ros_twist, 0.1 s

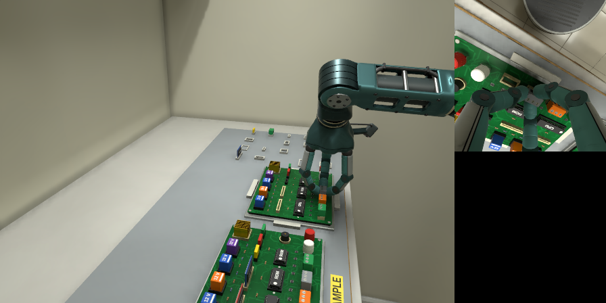R 367 -111 43, 1 -1 -100, 26 97 0, 9, tips 0 -11 151, 12 7 151, -12 7 152. Base. Camera 560 524 388, 1 -92 -38, -100 -1 0

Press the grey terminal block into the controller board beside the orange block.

twist: {linear: {x: 0.004, y: -0.003, z: 0.042}, angular: {x: 0.00, y: 0.00, z: 0.00}}
gripper: {position: 0.001}
thumb: {thumb_x: 0.000, thumb_y: 0.000, thumb_z: 0.000}
index: {index_x: 0.000, index_y: 0.000, index_z: 0.000}
middle: {middle_x: 0.000, middle_y: 0.000, middle_z: 0.000}
cmd_vel: {linear: {x: 0.000, y: 0.000}, angular: {z: 0.00}}
